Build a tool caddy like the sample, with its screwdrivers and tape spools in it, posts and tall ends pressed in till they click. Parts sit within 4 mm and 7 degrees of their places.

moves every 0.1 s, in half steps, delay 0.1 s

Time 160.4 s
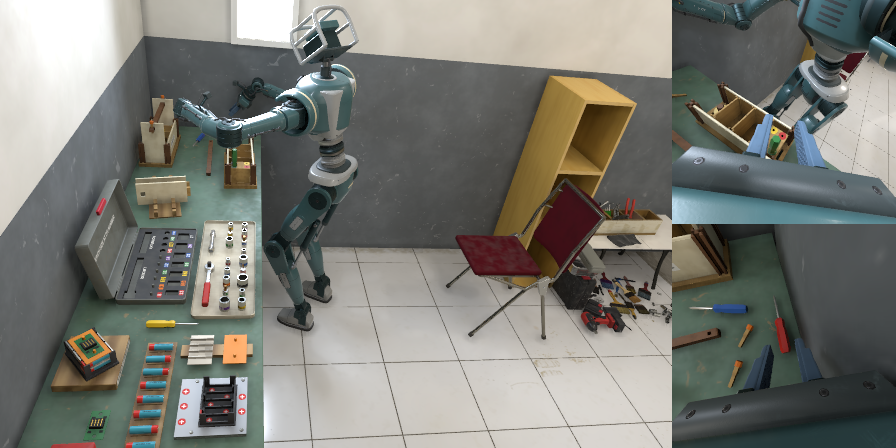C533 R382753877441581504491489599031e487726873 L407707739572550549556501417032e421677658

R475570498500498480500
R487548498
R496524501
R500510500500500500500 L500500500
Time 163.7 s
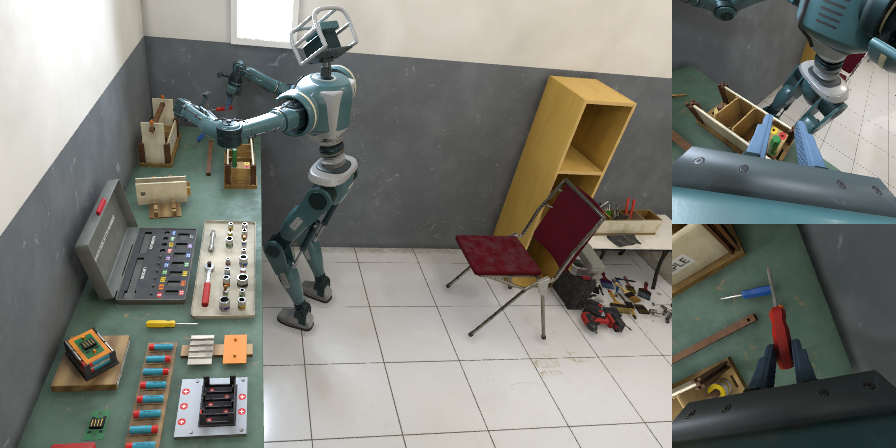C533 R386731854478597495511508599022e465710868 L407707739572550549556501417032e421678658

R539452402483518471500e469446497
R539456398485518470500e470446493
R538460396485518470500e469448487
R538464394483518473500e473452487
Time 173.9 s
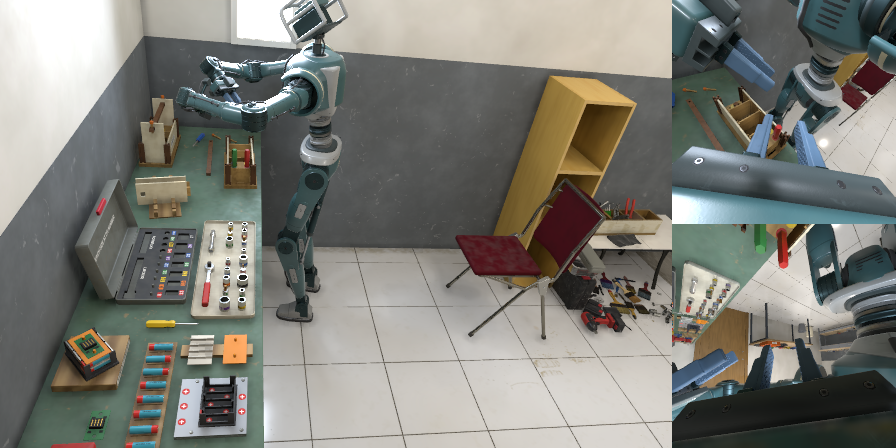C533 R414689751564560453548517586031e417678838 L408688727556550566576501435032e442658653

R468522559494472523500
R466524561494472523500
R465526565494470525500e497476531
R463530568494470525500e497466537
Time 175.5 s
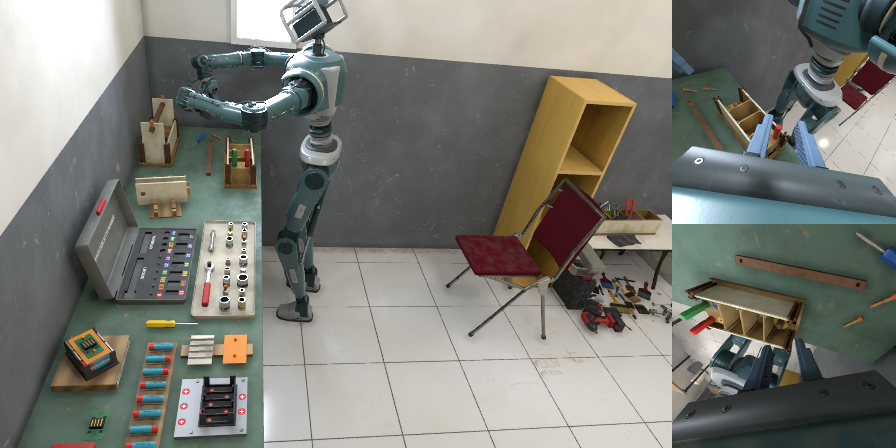C533 R380719811534593484448532579031e421670865 L408688727556550566576501435032e442658653

R456548571492470524500
R455550569494470523500
R459552566494470525500
R460550562494470525500
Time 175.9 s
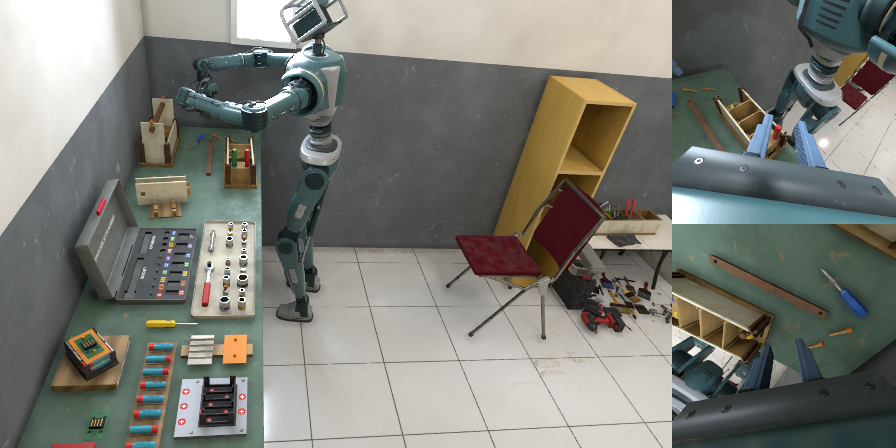C533 R370729826520597485428525564031e425673871 L408688727556550566576501435032e442658653

R460550560494470525500
R461552556494470525500
R464552551494470525500
R468552546492470524500
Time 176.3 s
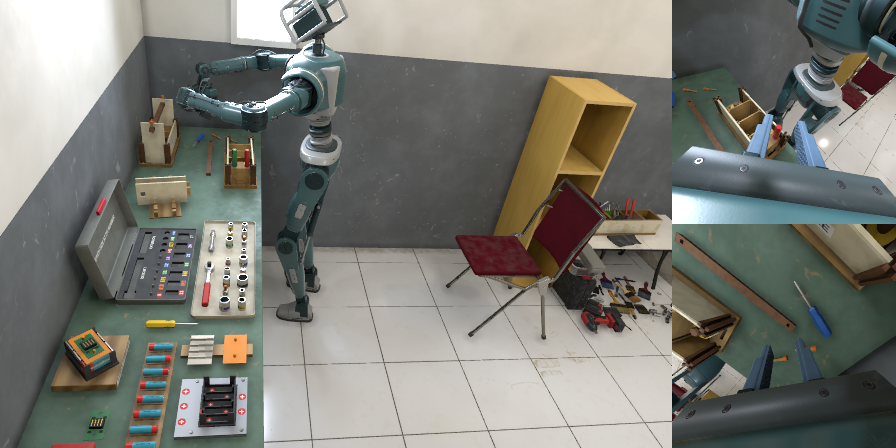C533 R362740838505599484412512546031e428677875 L408688727556550566576501435032e442658653

R471552542492472524500
R472556538494472525500
R473566533494472525500
R477574531494474521500
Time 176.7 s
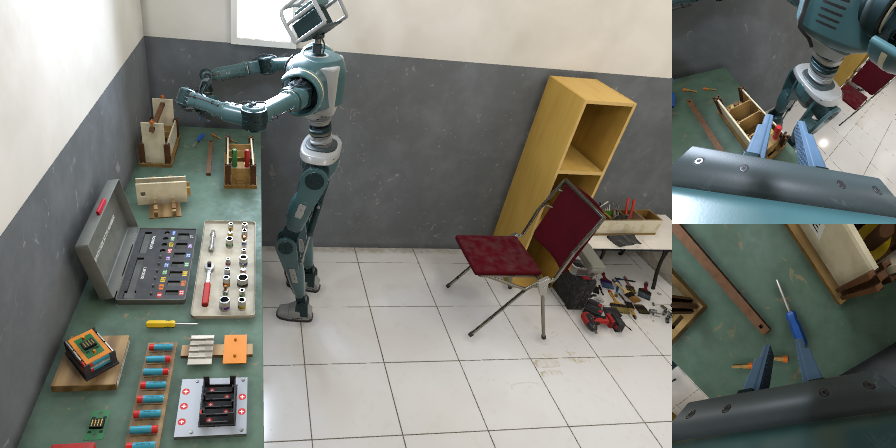C533 R356751847492597479404497527031e431684877 L408688727556550566576501435032e442658653

R485564519497482515500
R491548508499490508500
R496524501
hold
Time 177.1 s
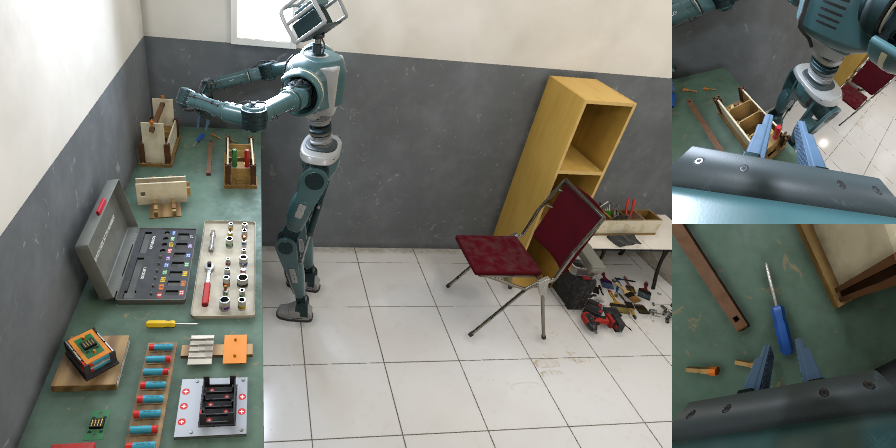C533 R353764850486596476402489515031e431689874 L408688727556550566576501435032e442658653

hold
R500500500
hold
R500506500
R498514498
R497524496500498500500
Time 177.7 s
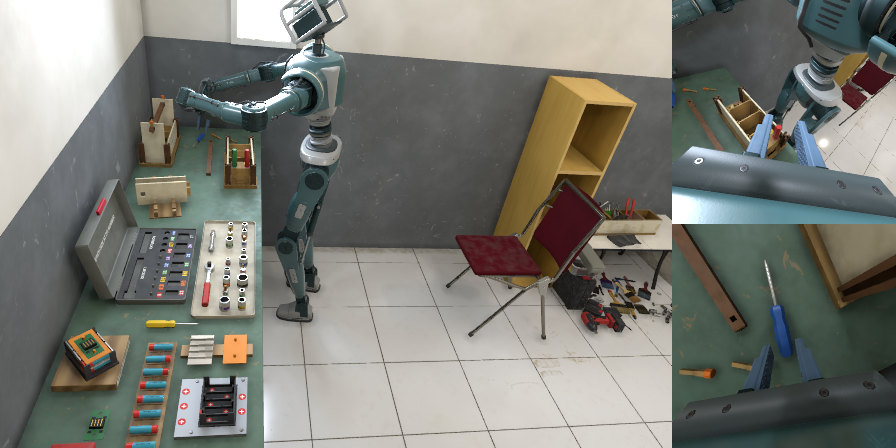C533 R353765850485596476402489516031e431689873 L408688727556550566576501435032e442658653

R497532494
R497534494
R497528494
R500518498
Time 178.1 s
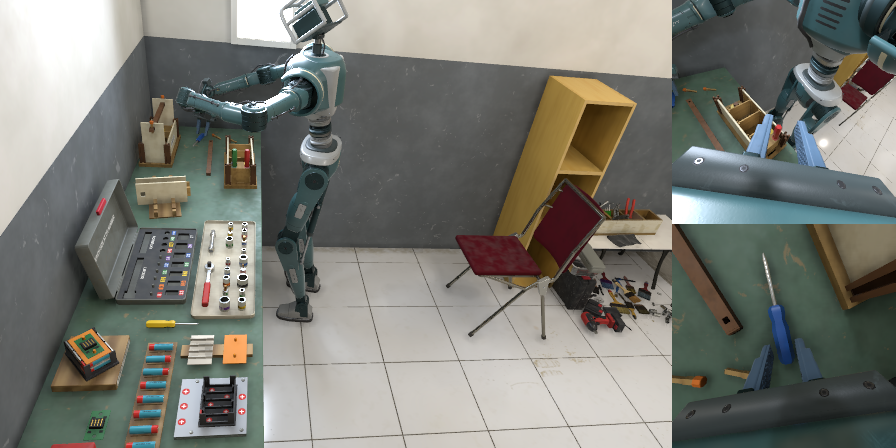C533 R352771849486596476402489515031e430692867 L408688727556550566576501435032e442658653

R500508500
hold
hold
R500500500500500500469
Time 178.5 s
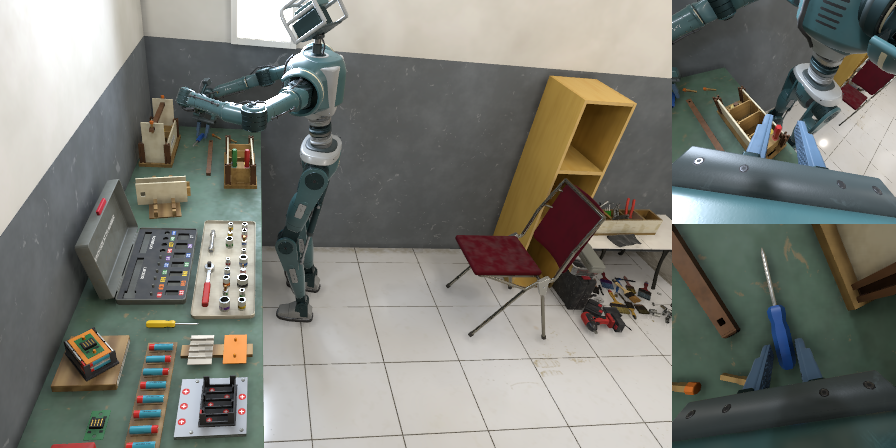C533 R352773849486596476402489515031e430693866 L408688727556550566576501435032e442658653

hold
hold
hold
hold
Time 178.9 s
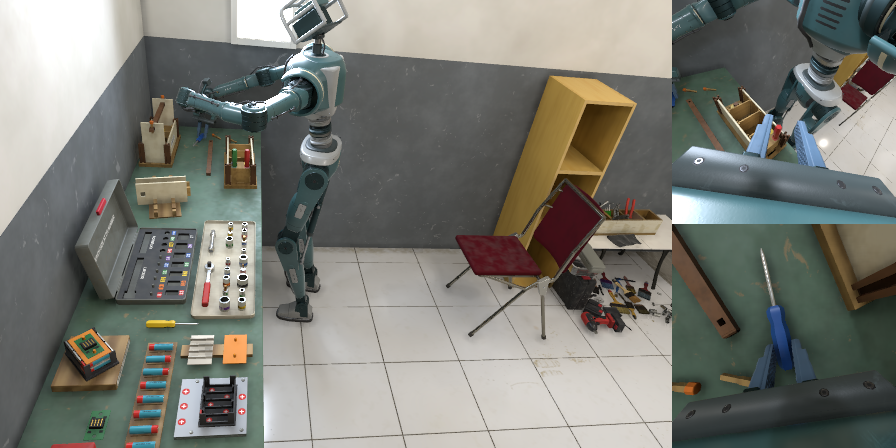C533 R352773849486596476402489515022e430693866 L408688727556550566576501435032e442658653

hold
R500482500
R500462500
R503434495501506496500
R510418486502512487500
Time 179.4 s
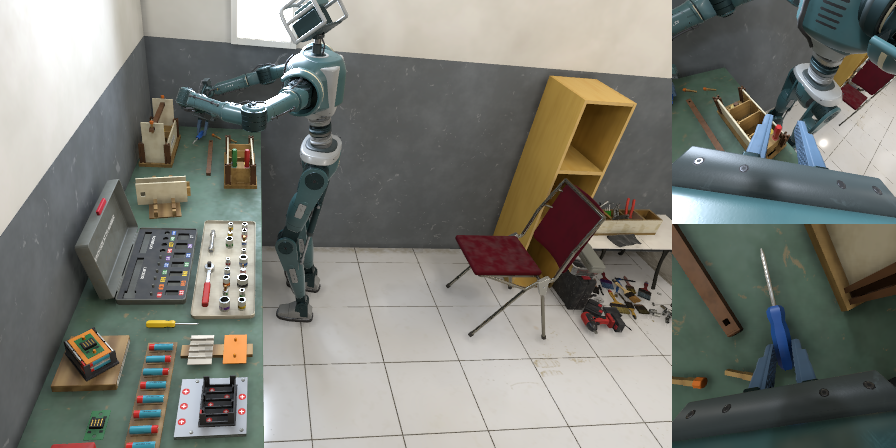C533 R352766849486596477402490516022e430689871 L408688727556550566576501435032e442658653

R517418479505518481500
R521432472508522474500
R525444467507526472500
R526448463507526470500
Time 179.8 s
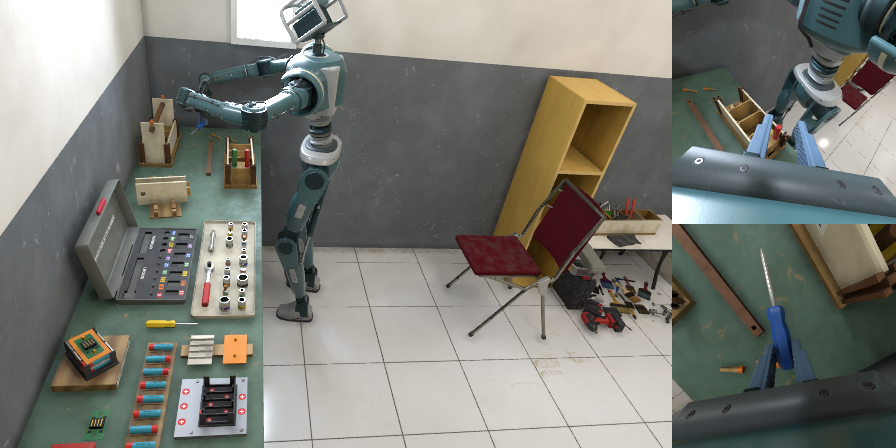C533 R356751843499598482405505531022e428682872 L408688727556550566576501435032e442658653

R527450461507526470500
R529450456507526472500
R532452454509528472500
R534452449509528472500
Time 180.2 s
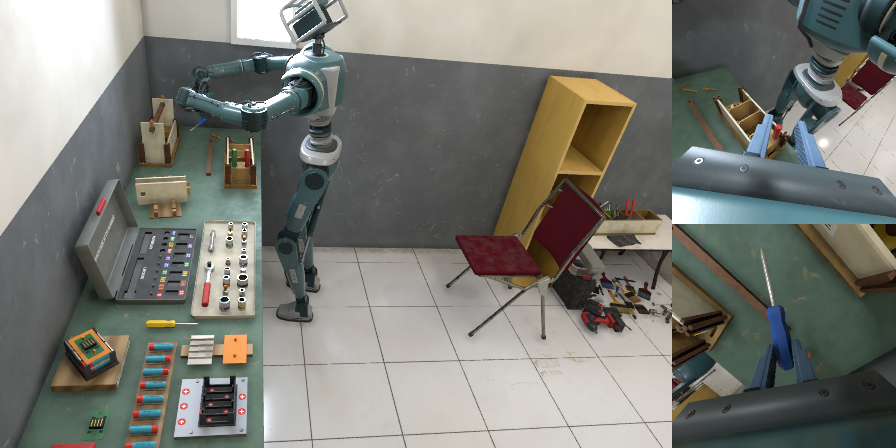C533 R363740834516598486416521549022e424677867 L408688727556550566576501435032e442658653

R533452447507526472500
R537452445507526470500
R538452440507526470500
R538454438507526472500
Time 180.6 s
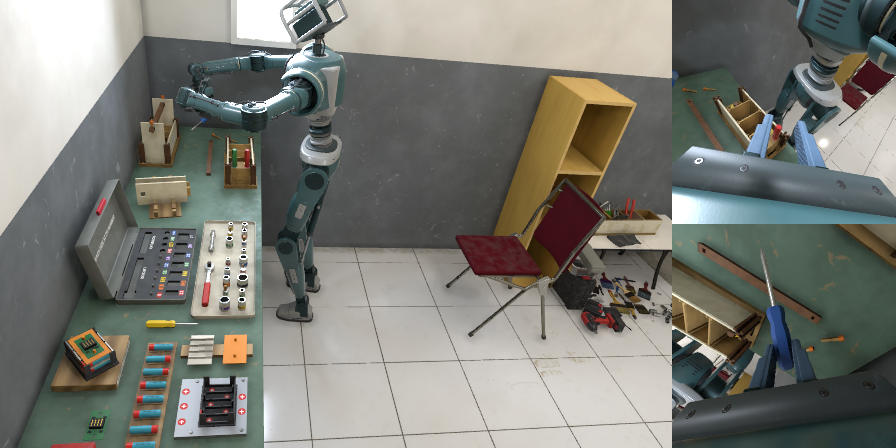C533 R370730823534593486433534566022e420673860 L408688727556550566576501435032e442658653

R539454436507526472500
R539454436507528472500
R541454434507528472500e486482470
R541456432507526472500e488476470
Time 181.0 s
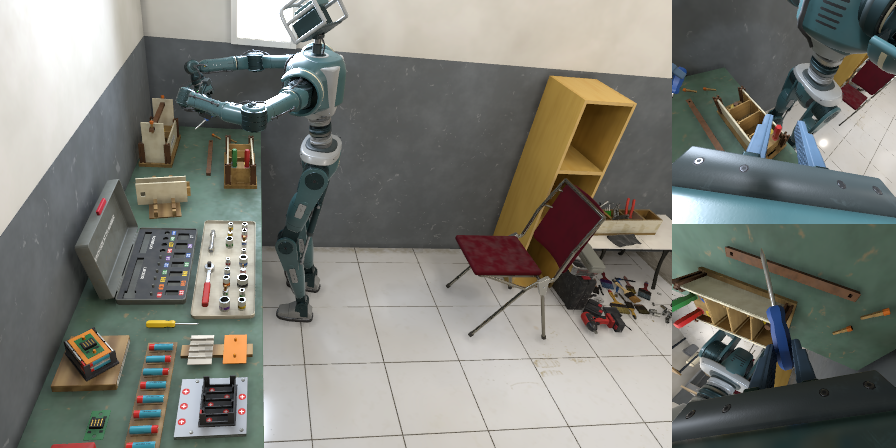C533 R379721809549586483454542579022e418671854 L408688727556550566576501435032e442658653

R541456432507526470500e488474468
R541458432507526470500
R539460432509528472500
R538462430507528472500
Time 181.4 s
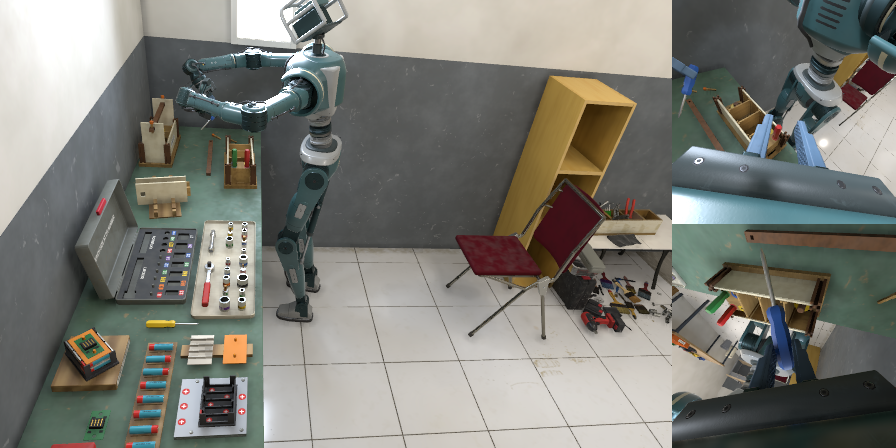C533 R387712795562575477479544587022e416668848 L408688727556550566576501435032e442658653

R539462432507526472500
R539462432507526472500
R537466432507526472500
R535468435507528472500
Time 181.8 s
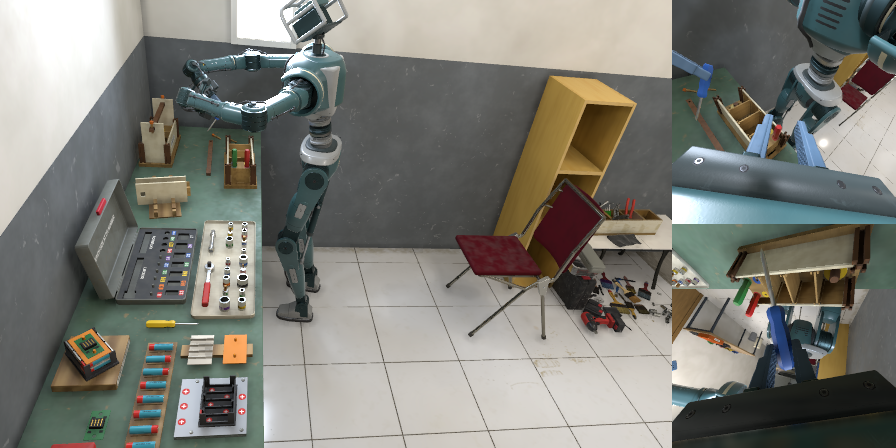C533 R395704780570563468505541591022e416669843 L408688727556550566576501435032e442658653

R531470437507528470500
R532470439507528470500
R530474442507526472500
R529474444509526472500
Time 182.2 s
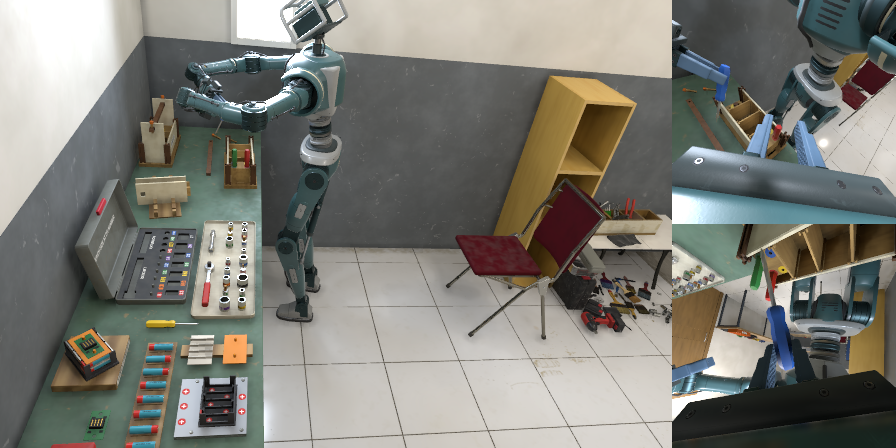C533 R402698767575550457531532590022e416671841 L408688727556550566576501435032e442658653

R525478447509528472500
R524480451507528472500
R520484456507526472500
R517486458507526472500
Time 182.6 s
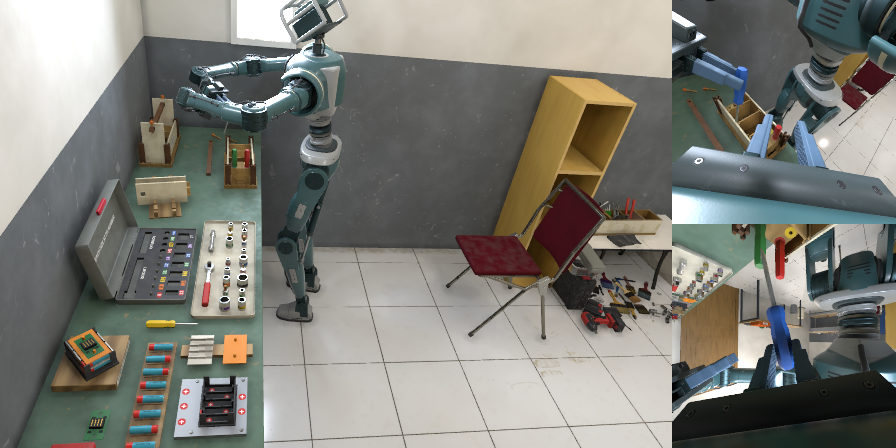C533 R407694757574538445553518583022e417675842 L408688727556550566576501435032e442658653

R515488461507528472500
R514494465507526472500
R512510474504520479500
R509528480504514487500e511534504
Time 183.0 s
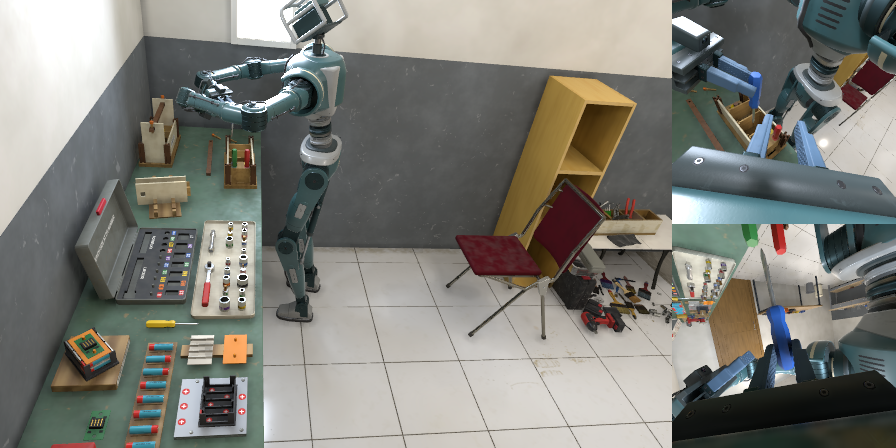C533 R410693750570527434568503573022e418679844 L408688727556550566576501435032e442658653

R504544491e510534498
R502556498500502498500e509530494
R498560500
R500562500500500500500
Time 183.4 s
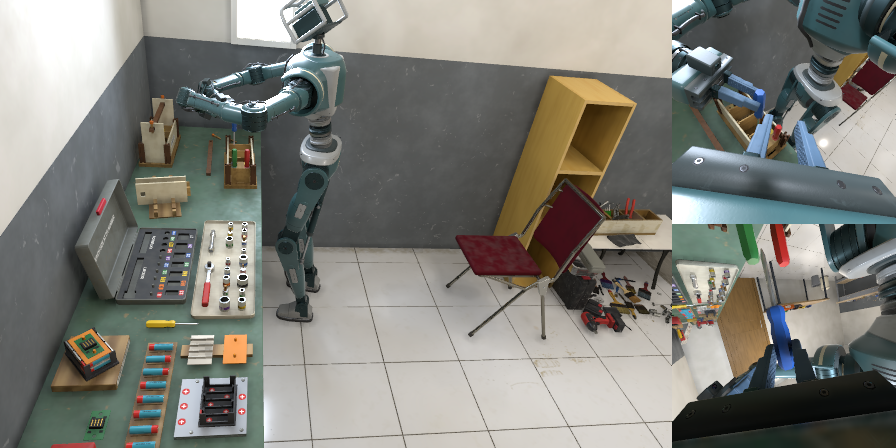C533 R410704748568525432571500571022e420686844 L408688727556550566576501435032e442658653

R500560500
R500560500
R500552500
R500542500
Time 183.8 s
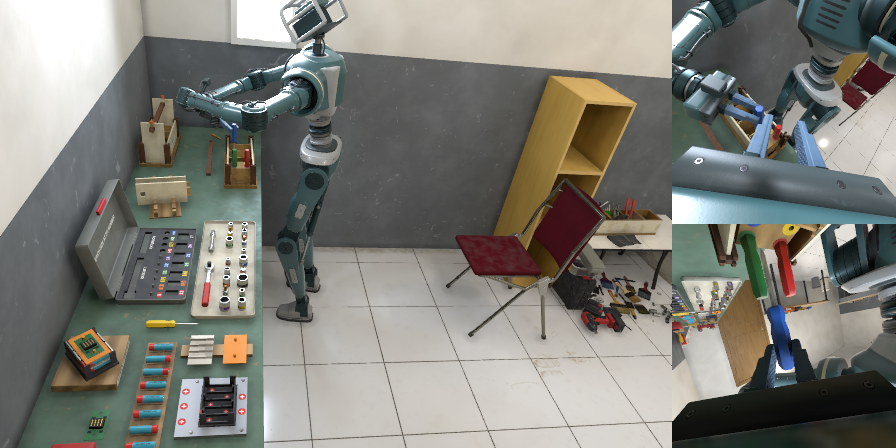C533 R410716748568526432571500571022e422691841 L408688727556550566576501435032e442657653

R500524500
hold
hold
hold
R500506502
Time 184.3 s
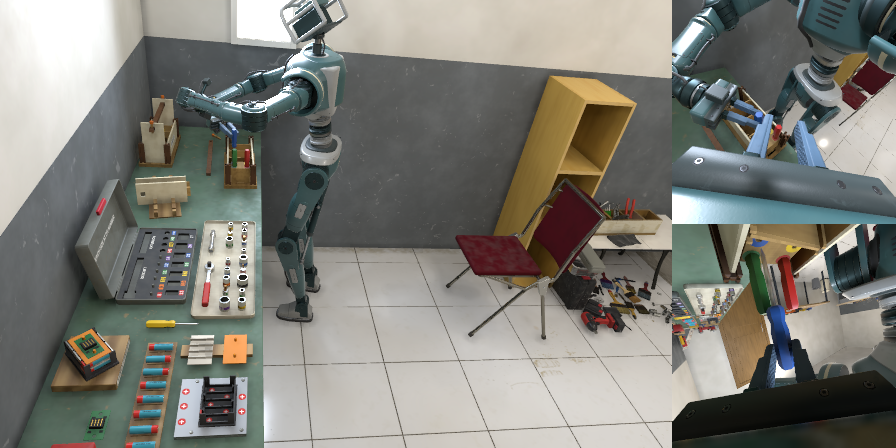C533 R410719748568526432571500571022e422692840 L408688727556550566576501435032e442657653

R498512502
R498516502
R500514500
R502514500
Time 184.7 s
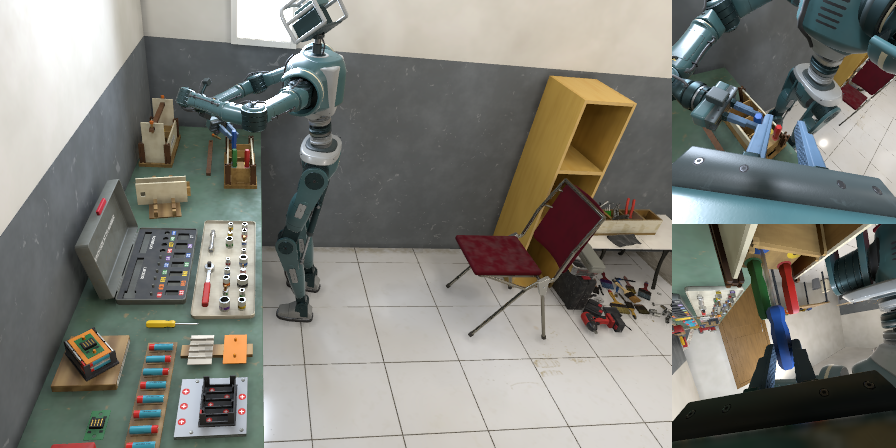C533 R410722749568526432571500571022e423693839 L408688727556550566576501435032e442657653

R500518500
R500534500
R500554500
R500562500
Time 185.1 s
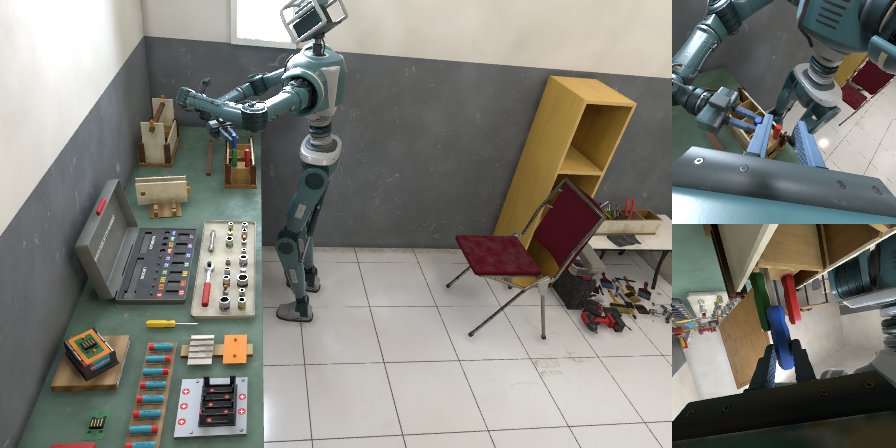C533 R410729749568526432571500571022e424696836 L408688727556550566576501435032e442657653

R500560500
R500544500
R500528500
hold
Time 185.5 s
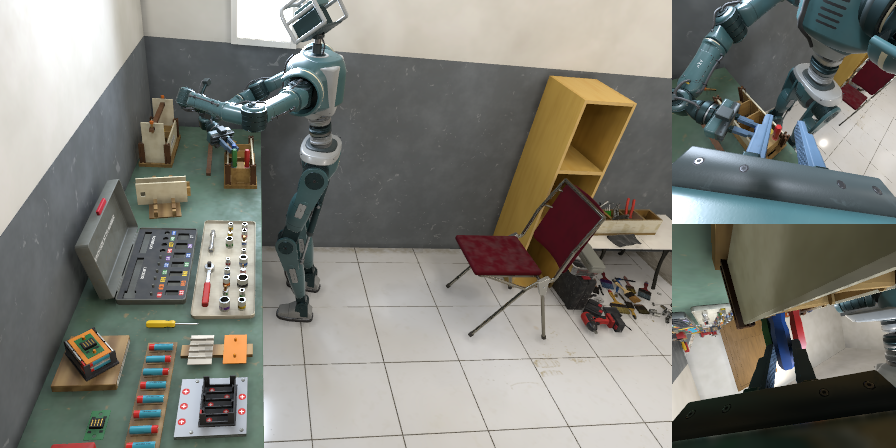C533 R410739749568526432571500571022e426699831 L408688727556550566576501435032e442657653

hold
hold
R500502500500500500510
R500502500500500500509
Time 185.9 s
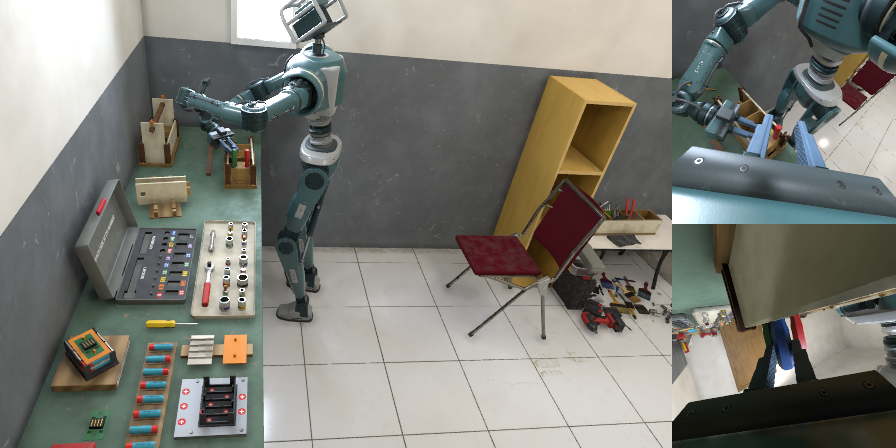C533 R410739749568526432571500571027e426699831 L408688727556550566576501435032e442657653

R500500500
hold
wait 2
R491486508
R483470517
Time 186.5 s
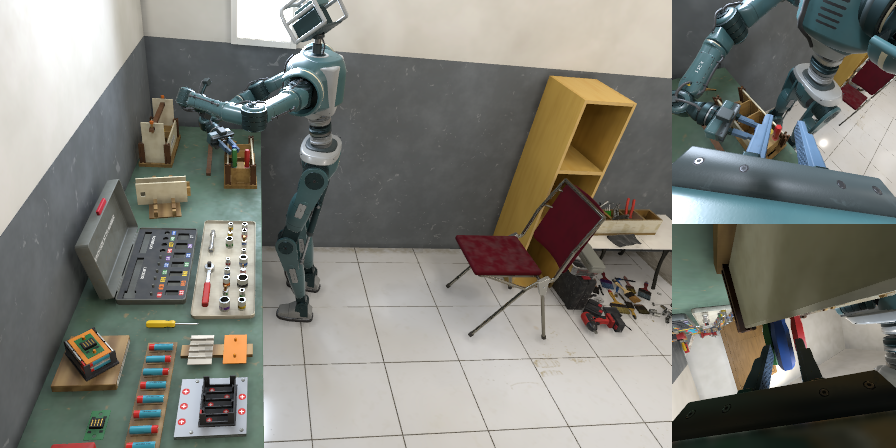C533 R410739749568526432571500571031e426698832 L408688727556550566576501435032e442658653

R474452525
R473438531500502500500
R485422539508506501500
R504414546518510499500
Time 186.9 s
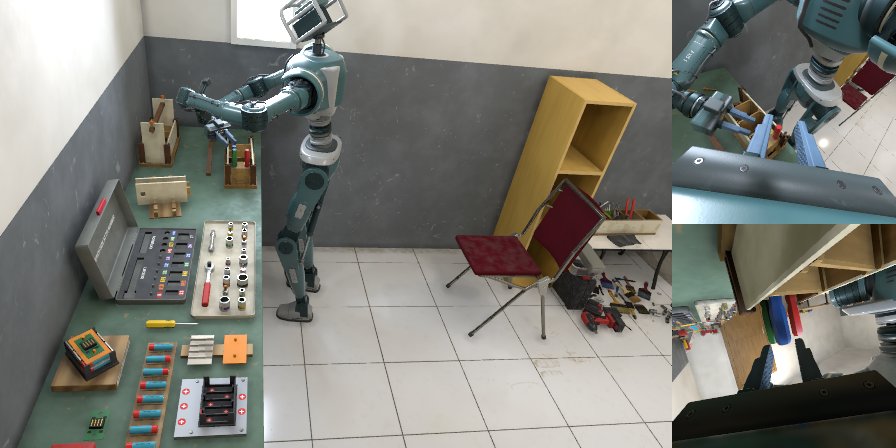C533 R405728754567526431572500570031e423693841 L408688727556550566576501435032e442658653

R526416556522512498500
R542424566524514500500
R551432568526516499500
R552436562528516499500
